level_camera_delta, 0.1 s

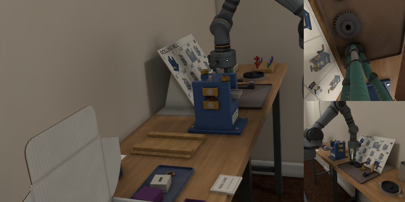R 249 481 1560, 0 100 0, 99 0 12, 25. Base. Camera 511, -3 28 96, 99 12 0

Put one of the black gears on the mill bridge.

R500500500500500500493
